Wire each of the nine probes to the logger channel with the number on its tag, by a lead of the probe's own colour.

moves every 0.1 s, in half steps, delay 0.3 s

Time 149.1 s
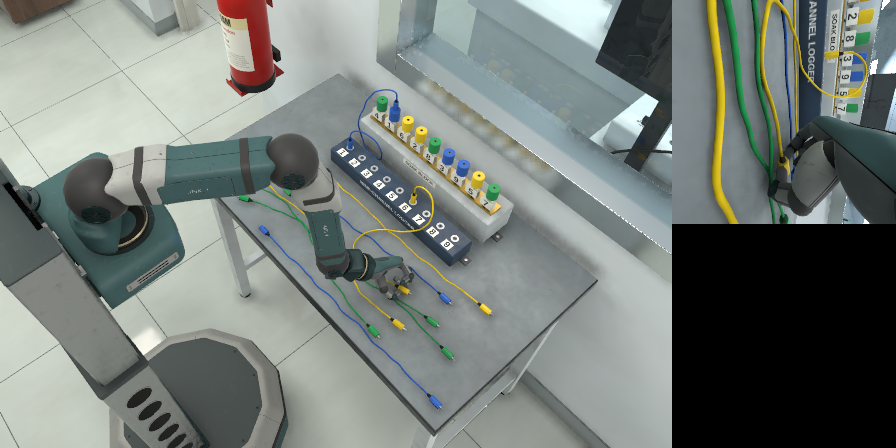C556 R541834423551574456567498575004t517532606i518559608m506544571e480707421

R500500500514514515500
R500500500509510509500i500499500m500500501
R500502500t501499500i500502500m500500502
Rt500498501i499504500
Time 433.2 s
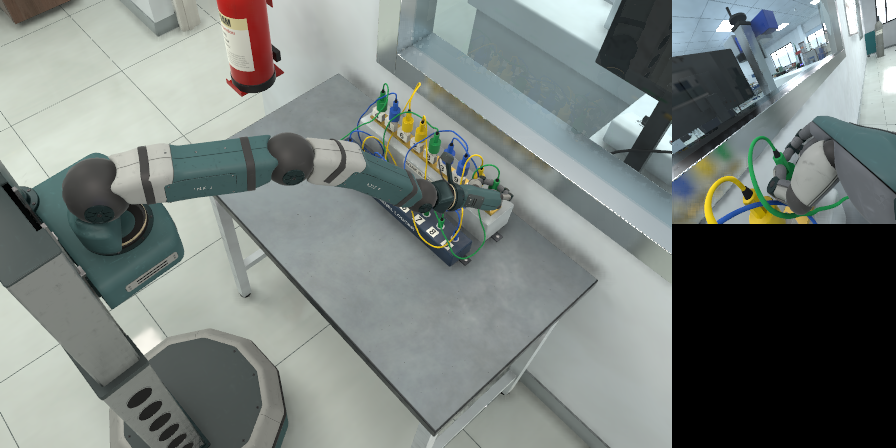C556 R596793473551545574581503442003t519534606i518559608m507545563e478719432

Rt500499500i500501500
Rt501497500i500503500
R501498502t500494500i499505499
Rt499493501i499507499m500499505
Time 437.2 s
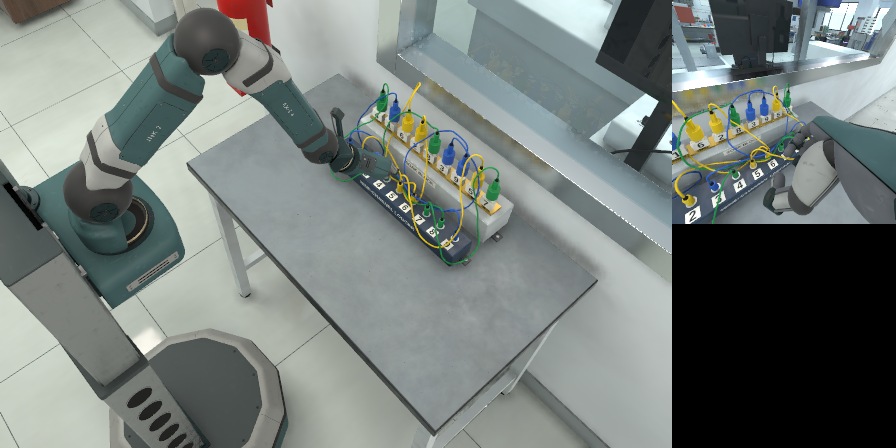C556 R521777475503585552596513474015t517525606i518566607m507544574e451653435

R513488536481470485500t500499501
R511488537481470485500
R509490538481470485500i500501500
R511490537481470485500
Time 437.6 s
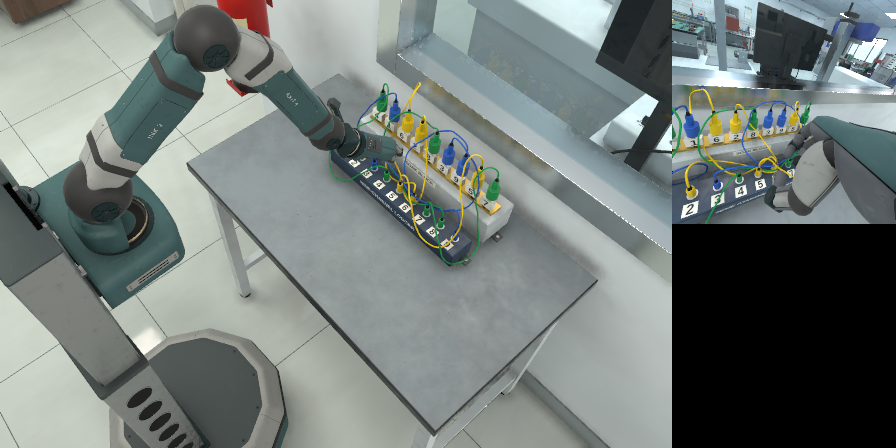C556 R524775481501591542600502493013t517527606i518565607m506544573e451654437

R511490537481470485500
R509490538481470485500
R509492536481470485500
R507494537481470485500
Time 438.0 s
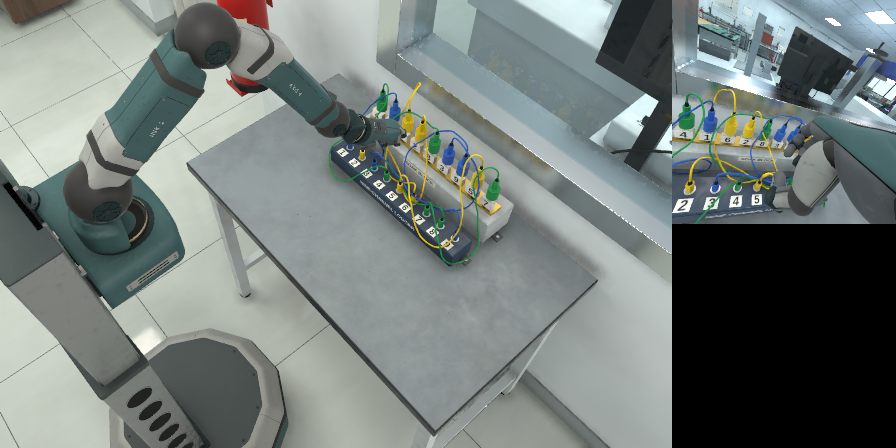C556 R527772489504596528598491518015t517526606i517568608m506544574e450655440

R507494537481470483500
R509494538482472482500
R508494539482472482500
R505496538482472482500
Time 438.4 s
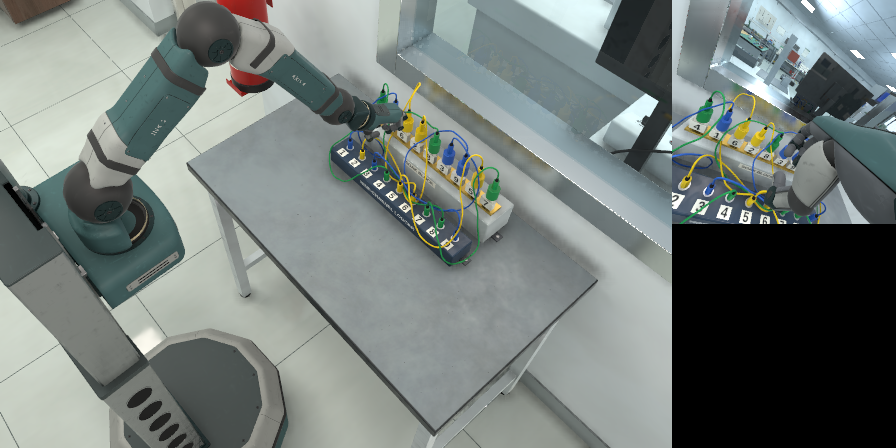C556 R529771496510598516590484541015t517526606i517568608m506544574e450657443

R505496538482472482500
R505498538482472482500
R505498538481472480500
R505500538481472480500
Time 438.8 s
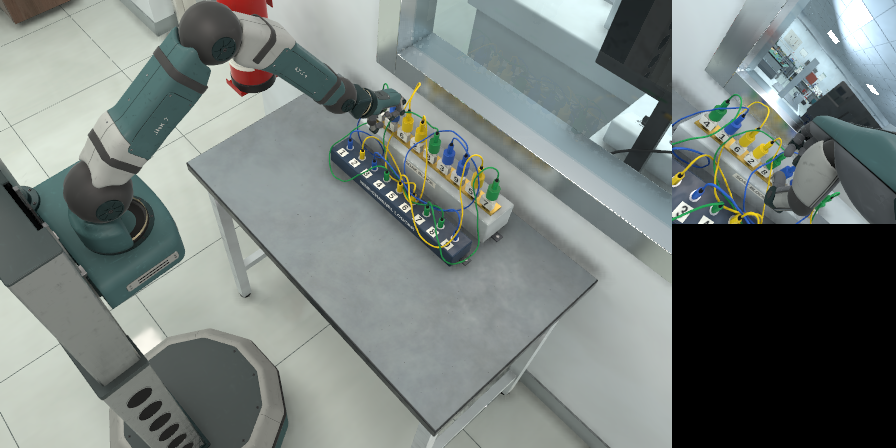C556 R531769503521598506577480561015t517526606i517568608m506544574e450659447

R503500538481472480500
R503500538481472480500
R500502538481472480500
R500502538481474480500
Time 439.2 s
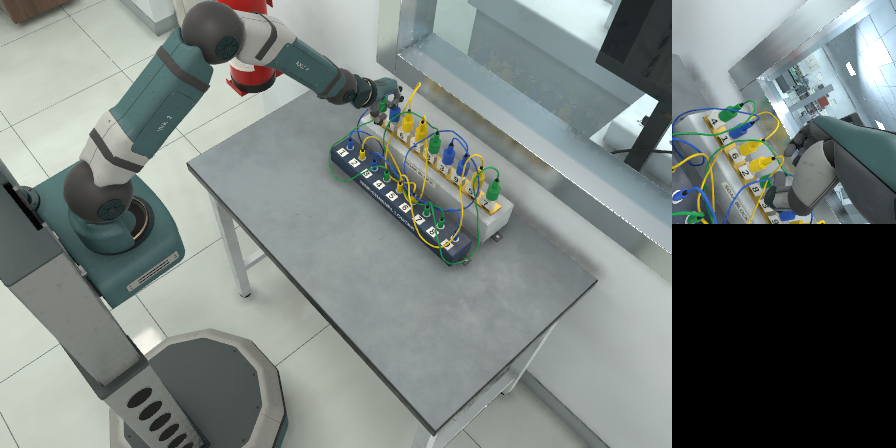C556 R533769511533594498559481578015t517526606i517568608m506544574e450662451

R503500538483474479500
R503502538481474480500
R503504538481474478500
R507510537482474477500
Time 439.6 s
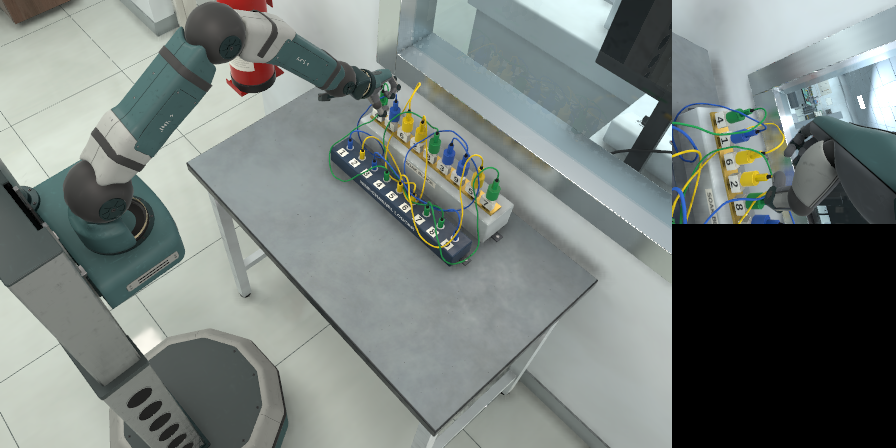C556 R534769519548588493540485591015t517526606i517568608m506544574e450665454

R513524536482476477500
R520536532483480479500
R523546520489488487500
R526552507
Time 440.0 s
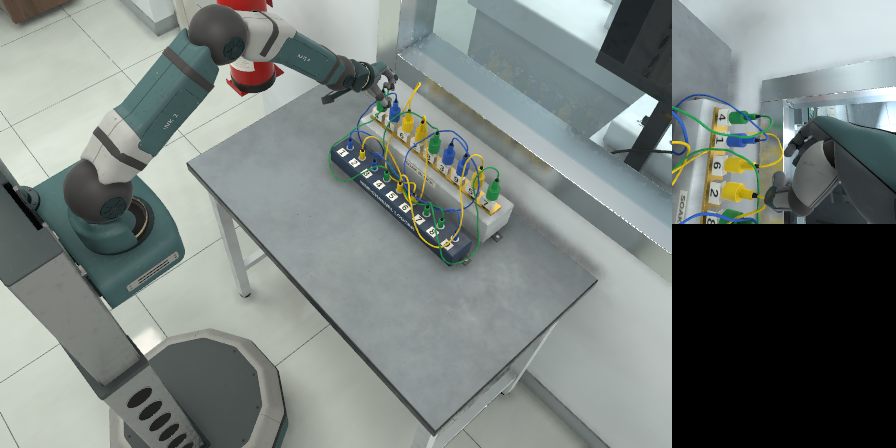C556 R536770526562578493520493598015t517526606i517568608m506544574e451669458

R526550498499502498500
R522546496
R513528498
hold
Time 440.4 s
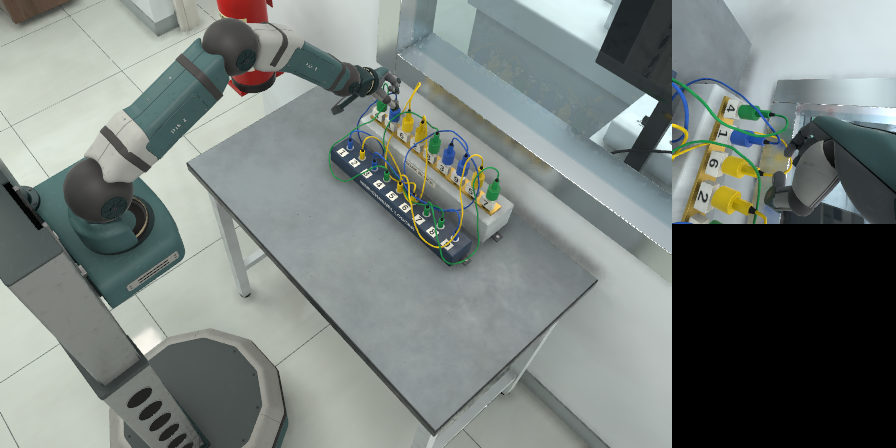C556 R541779531570571493510500599015t517526606i517568608m506544574e454680462

R500498500502500499500
hold
hold
R507508501
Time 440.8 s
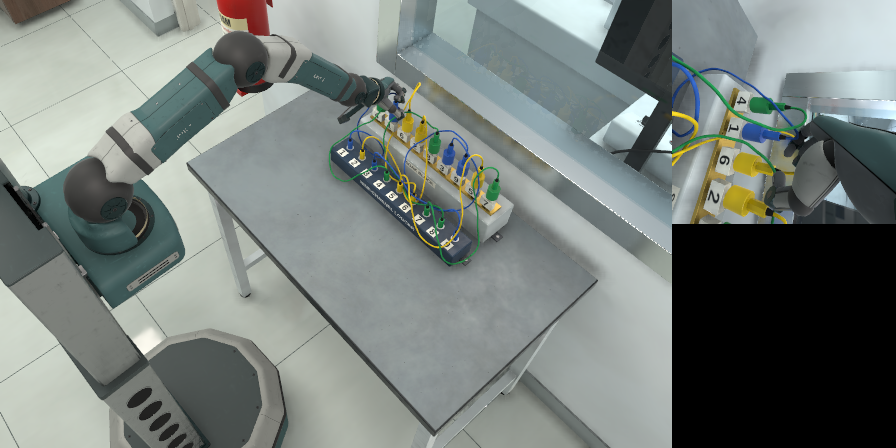C556 R544785530570571492511501599015t517526606i517568608m506544574e457686463

R515514499500502500500
R519518498
R519518498500502500500
R517518498
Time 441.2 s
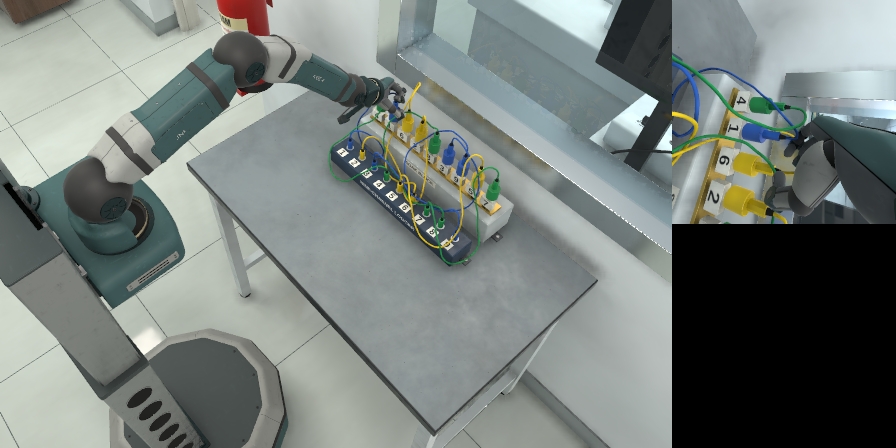C556 R545785530570571492511500599015t517526606i517568608m506544574e457687463

R516518497500502500500
R513516496
hold
hold
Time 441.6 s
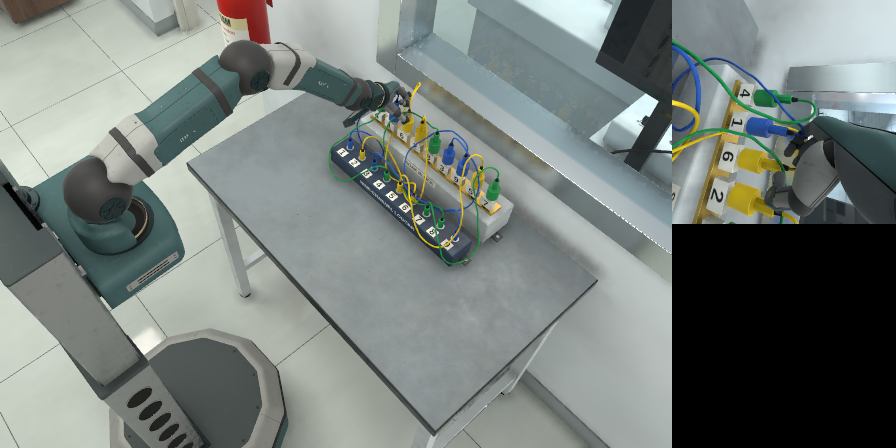C556 R548788530570571491513500599015t517526606i517569608m506544574e459692463

Rt500505500
Rt501505500
hold
hold
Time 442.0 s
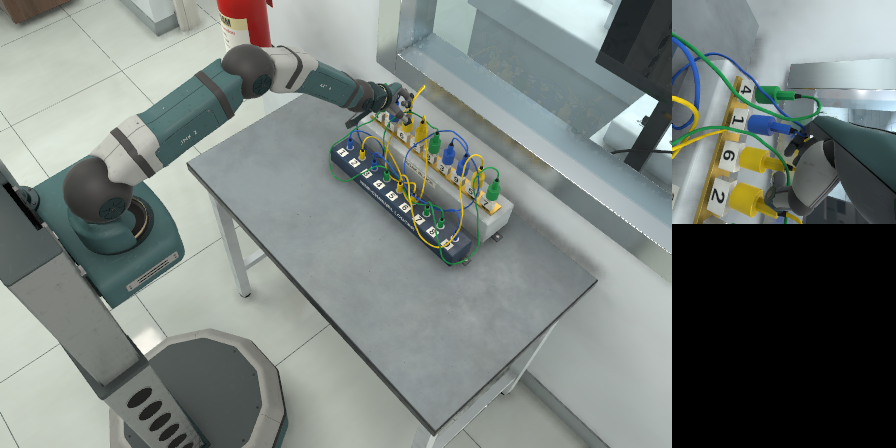C556 R549790530570571491513500599015t517526606i517569608m506544574e459693463

hold
hold
Rt500499499i501497499
Rt500506497i502489496m500500498
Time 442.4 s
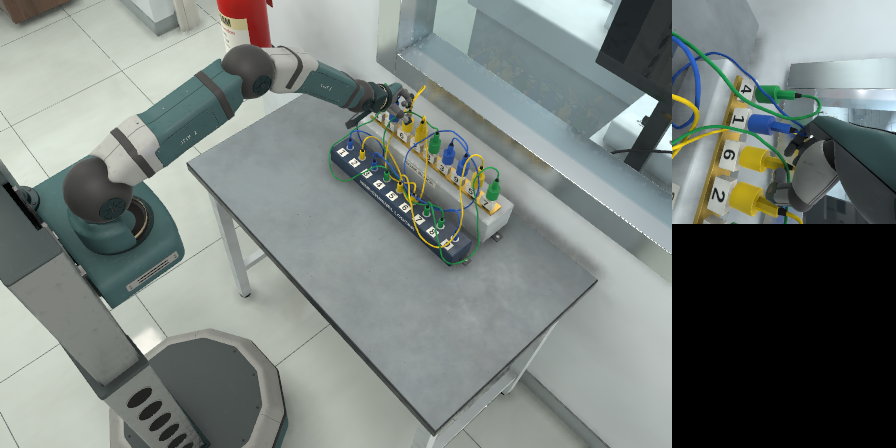C556 R550790530570571491513500599011t518531606i517569608m506544573e460694463

Rt501515492i503482491m500500497
Rt502521489i504479489m500500497
Rt502520489i503485492m500500497
Ri503485493m500500497
Rt503520488i503484492m500500497
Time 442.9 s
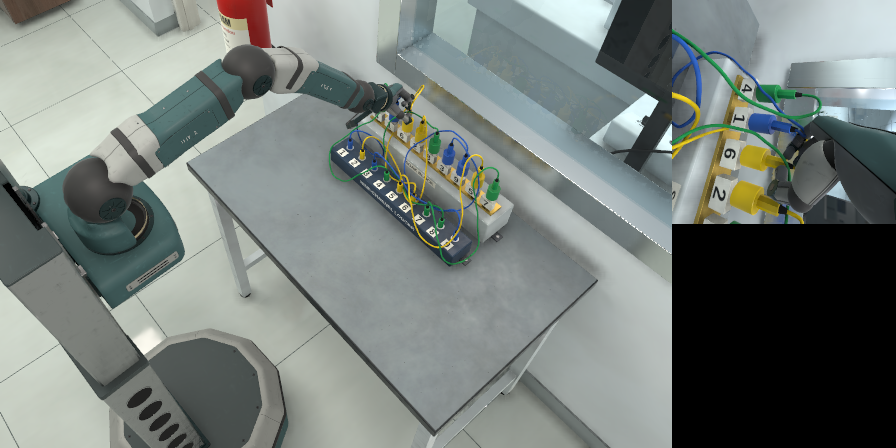C556 R550790530570571491514500599004t518534605i519560604m506544572e460694463

R502510499t503521487i504482490m500500497
R501516497m500500497
R501522497t503521486m500500497
R501528497
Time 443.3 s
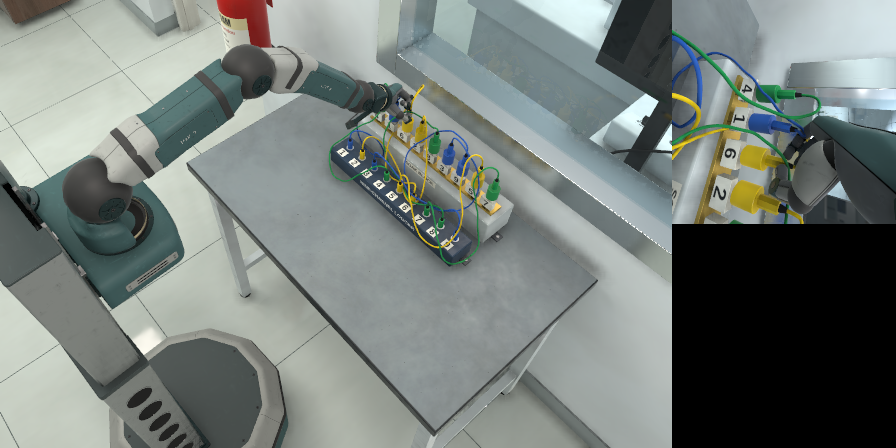C556 R550790530570571491514500599002t518535606i518560605m506544568e460693463

R503532496t503521486i504481489m500500497
R503536496
hold
hold
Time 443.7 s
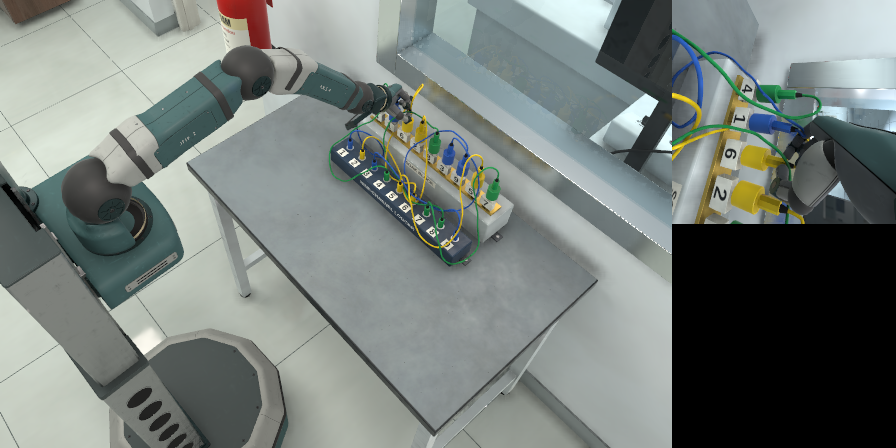C556 R550790530570571491514499599002t516536605i518561606m507544565e460694463

hold
R498530496
R497532495
R497534495
R497530495
R500516500
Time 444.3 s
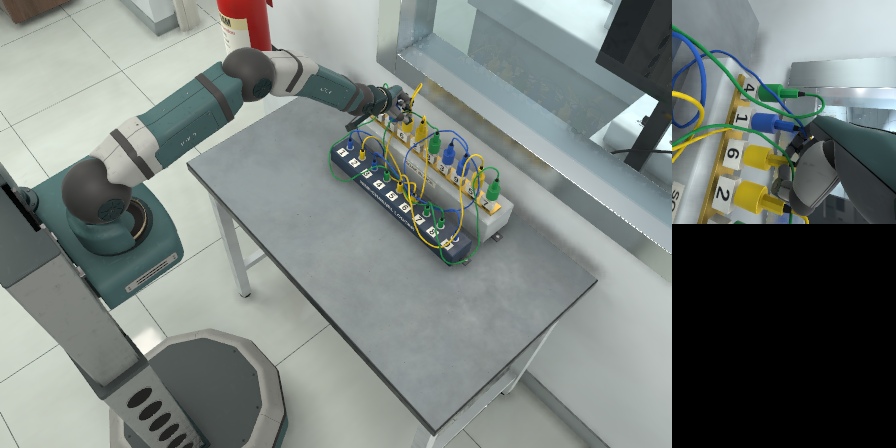C556 R550791529570570491514498599001t515537604i518561606m507545563e460695463

R502500504t505519490i504480488m500501500
R502498504t505513494i503486492m500500502
Rt503500500i501498498m500499507
Rt501492501i498507500m500499507
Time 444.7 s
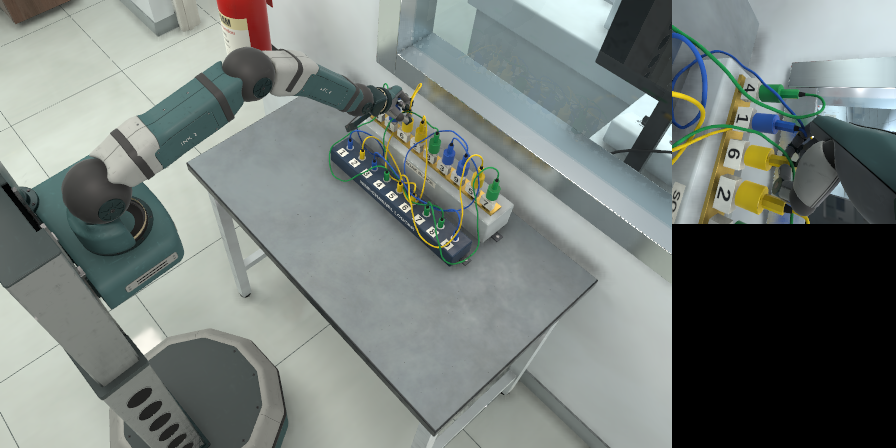C556 R550791529570571491514499599001t515537604i518561607m507545563e460695463

Rt500489502i497509500m500500507
Rt500489503i497509501m499501508
Rt500494501m499501508
Rt500499500i499503500m499501508
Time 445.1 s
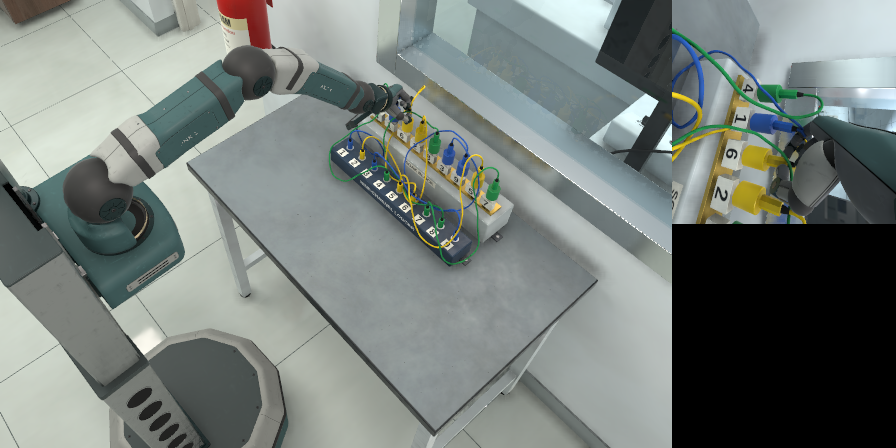C556 R550791530570571491514500599001t517536605i519560607m507544567e460694463

R500500500i499501500m500501506
R487488502498498501500
R471470505500496500500i500498500
R458452505500494500500
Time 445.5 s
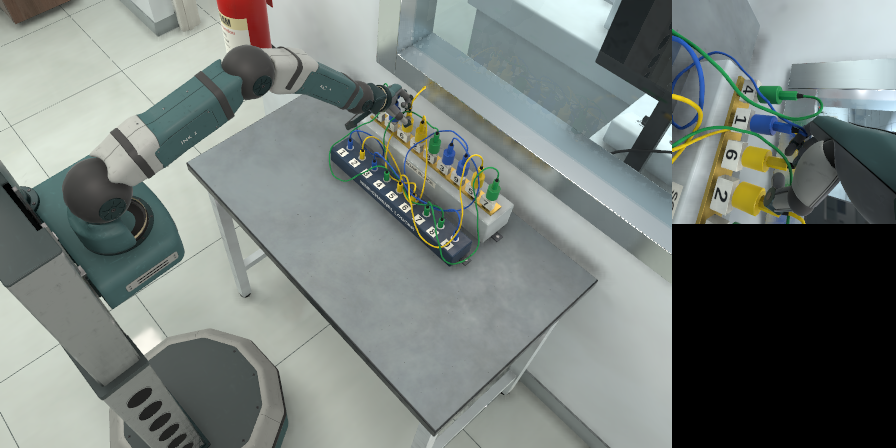C556 R549790530570571491513500599017t517525607i517571608m506543574e460694463

R456446501i500497500m500500498
R484456481499500498500m500500497
R517476461498504496500i500498500
R540500454498506496500m500500498
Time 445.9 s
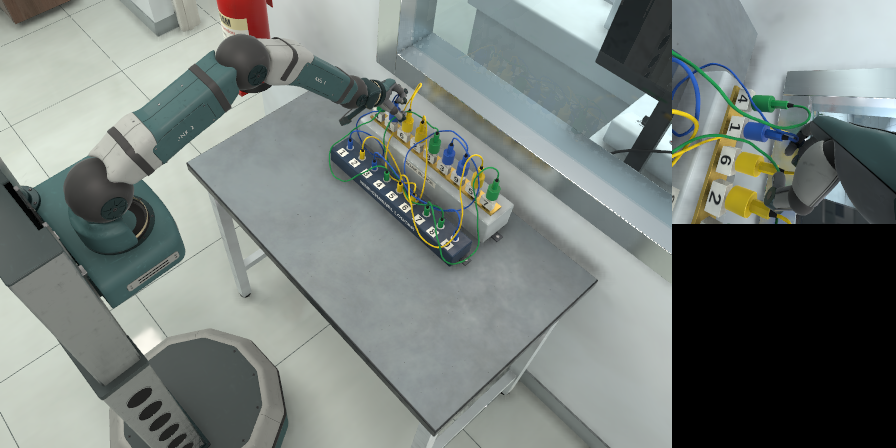C556 R544785531570571492511500599017t517526607i517570608m506544579e457686463

R546518462500506496500
R544530476501506497500
R534534488
R519524493500502500500
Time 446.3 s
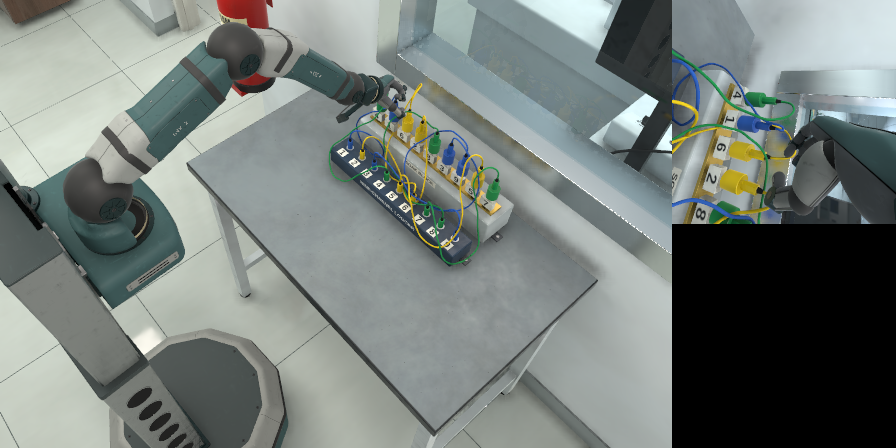C556 R545779524572569491513500599015t517526607i517568608m506544575e456680460

R507512496
hold
R501506497498500501500
hold
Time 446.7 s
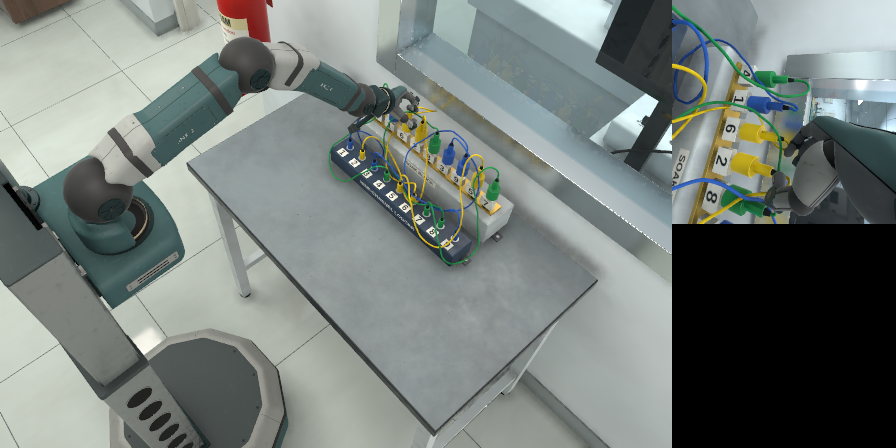C556 R552784521572568489516499599015t517526607i517568608m506544575e460686459

hold
hold
R508510498
R515518495i500499500
R519522493500502500500
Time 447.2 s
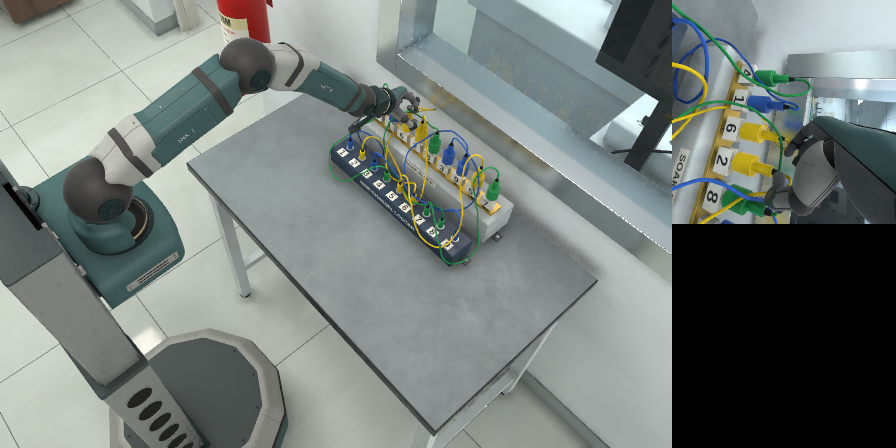C556 R552784521572568489516500599015t517526607i517568608m506544575e460687459

R523524493
R523526493498502501500
R519520493
R511512495
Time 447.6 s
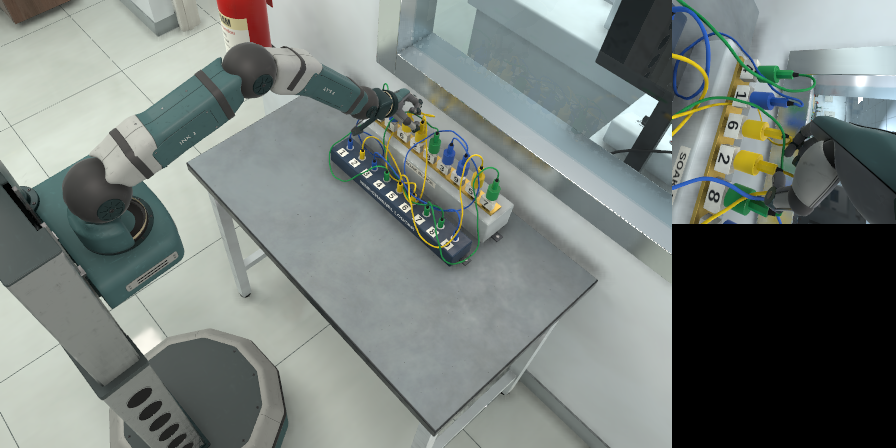C556 R554787521572568488517499599015t517526607i517568607m506544575e461689459

hold
R502502499500500500500m500499500
Rt501505500i501495500
hold
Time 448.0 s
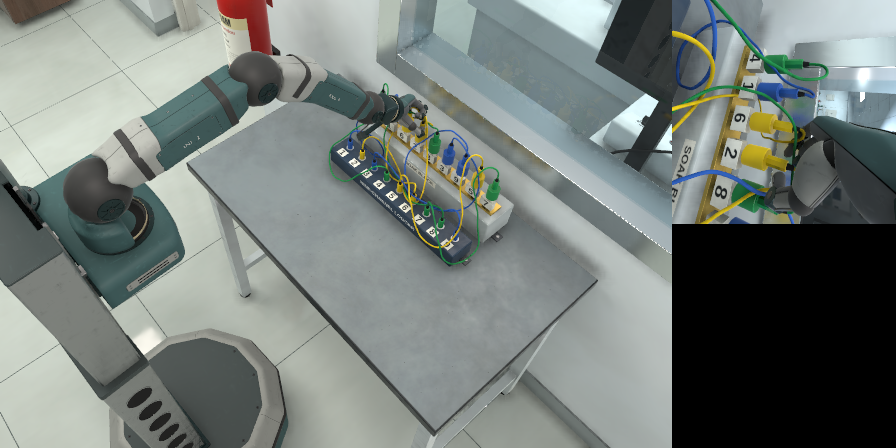C556 R558790520572568487518500598015t517526607i517568608m506544574e463694459

Ri501495500
Ri500495500
Rt500501500i500495500
Rt500502500i500495500
Rt500498500i501495500
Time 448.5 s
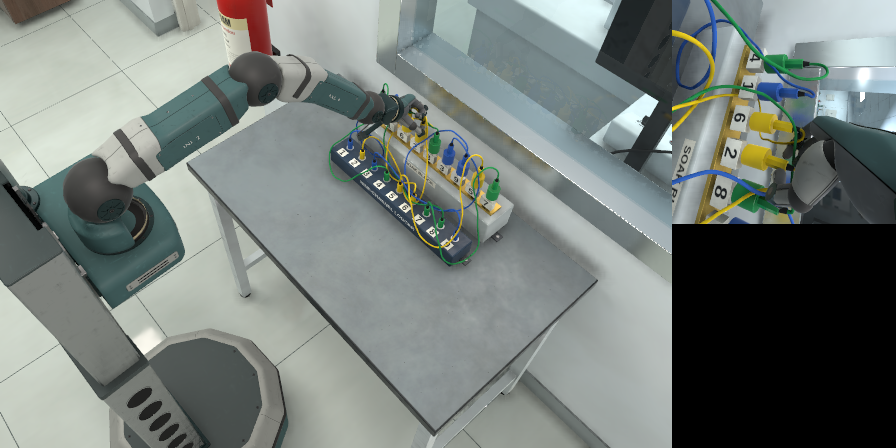C556 R558790520572568487518500598009t517530607i518564608m506543574e463694459

Ri501494500
Ri501494500
Rt500504498i500496497
R499502498t501515494i502488492m500500498
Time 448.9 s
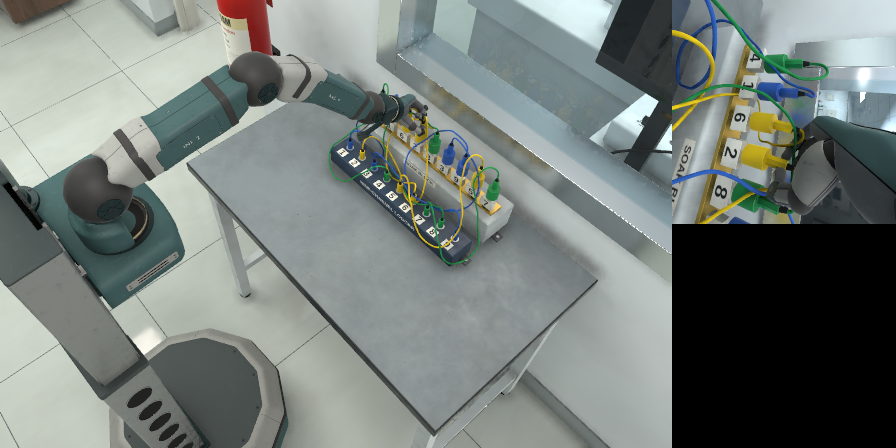C556 R558790520572568487518500598006t518530607i518558609m506543574e463694459

Rt502523488i504481485m500500497
Rt503523487i505479484m500500497
R496508497i503478483m500500497
R498512496t503523486m500500497
R498518496m500500497
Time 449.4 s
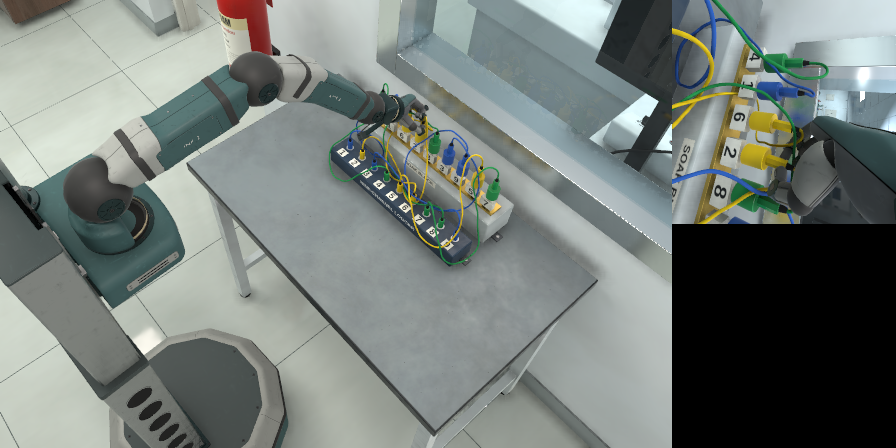C556 R558790520572568487518500598002t518533606i520557608m506543573e463694459

R497524495i505477483m500500497
R497530495
R499534494m500500497
hold
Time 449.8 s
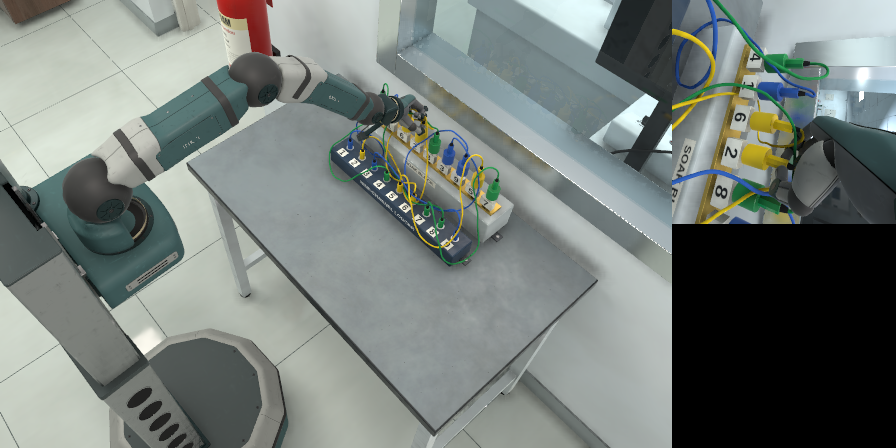C556 R558790520572568487518499598002t517534606i518557608m506544570e463695459

hold
Rm500500497
R499526494
R500512496
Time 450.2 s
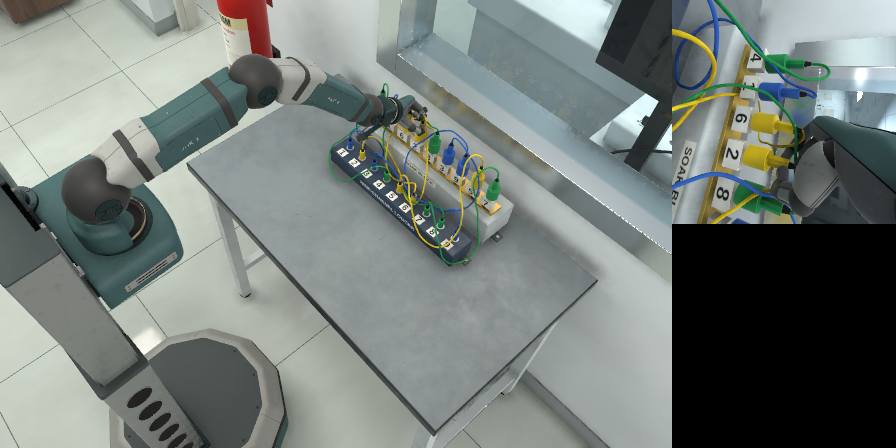C556 R558791520573568488518498598001t516535605i518558609m506544567e463696459

R501504497t504520488i505477484m500500499
R501502497t503512494i503487491m500499503
Rt502499499i500502497m500500506
Rt501491501i499510499m500500506
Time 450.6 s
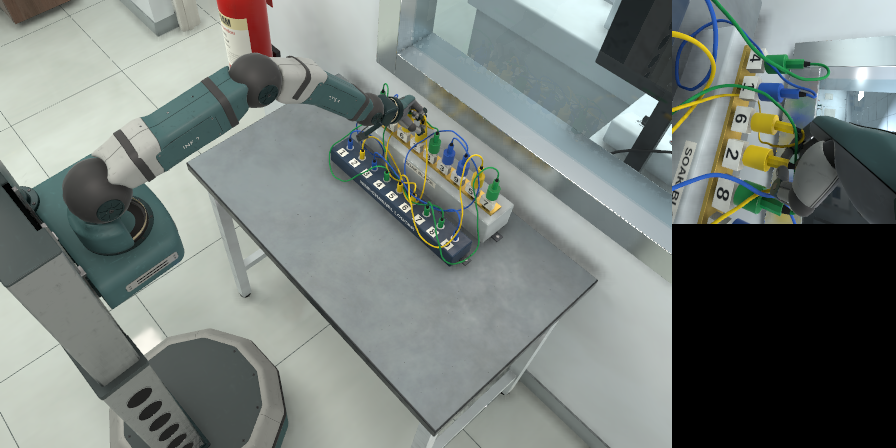C556 R557791520572568487518499598001t516535606i518558609m506544564e463695459

Rt501491500i499511499m500500505
Rt500491502i499510500m500500504
Rt500497500i499507499m500500508
Rm500501508
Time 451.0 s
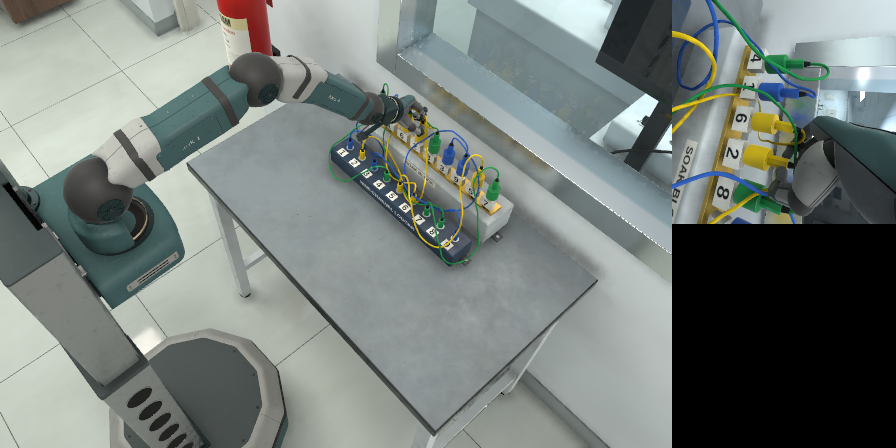C556 R557791520572568487518500598008t517530606i518563608m506544569e463695459

R496496500t499494500i499509499
R479482503500498500500t499494500m499501505
R462462509500496500500i499506500
R450440511500494500500m500500499
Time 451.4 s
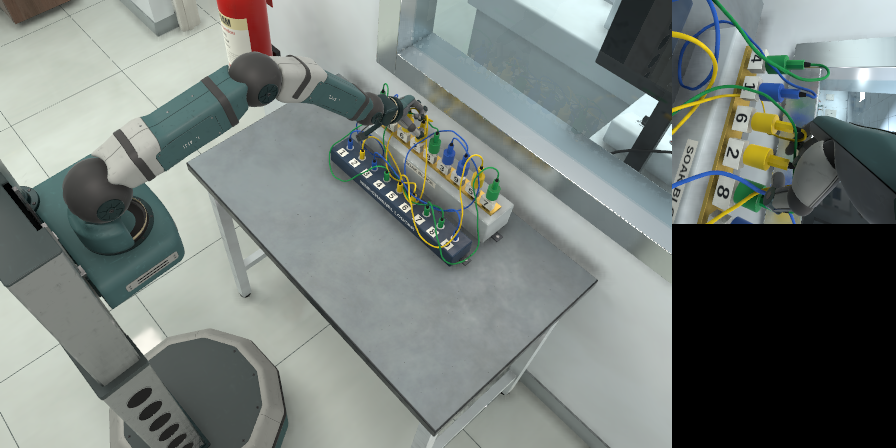C556 R557791520572568487518500598018t517525606i517572607m506543574e463694459

R442430504500494500500m500500497
R433432490502496499500i500497500m500500496
R428444471505498496500i501496500
R427468446507500492500i501496500
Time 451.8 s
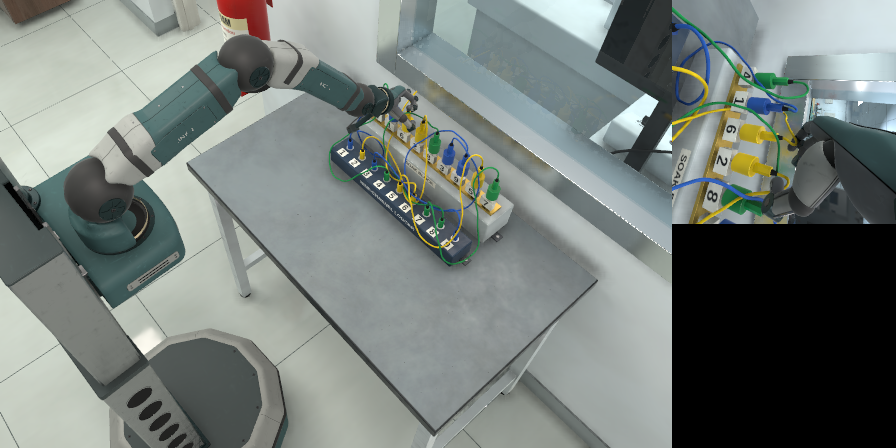C556 R550782521572568489515500599028t517519606i516581607m506544577e460685459

R427488429509502491500i500496500
R430502421509504491500
R433512417511506490500
R434520414513506489500
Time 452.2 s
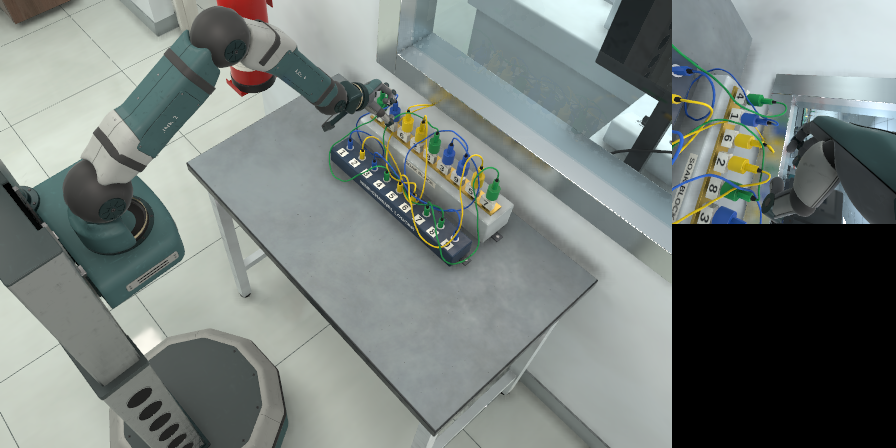C556 R534772514575565493513495599026t516519606i516577607m506544574e452668455

R436528415512506488500
R437536417512506488500
R440544418514508487500
R443550419513508485500
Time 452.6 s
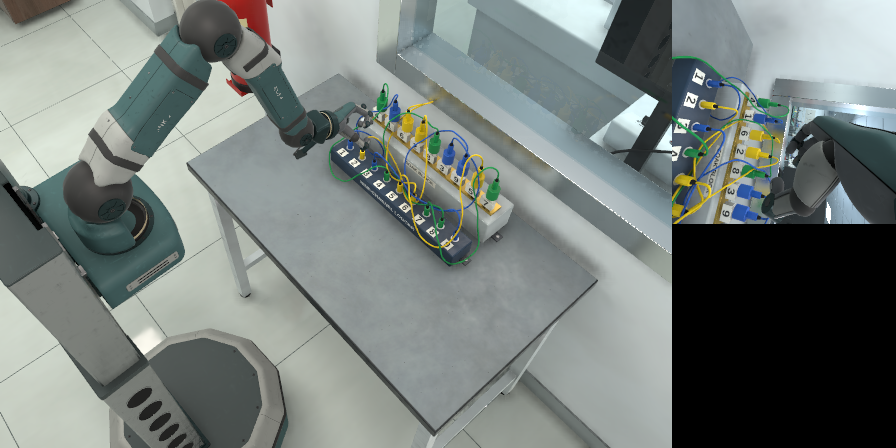C556 R520774497580560495516486598025t516519606i516574607m506544574e450661451

R446548426513508485500
R454542438510506488500
R468532453506506490500
R486518476504502494500
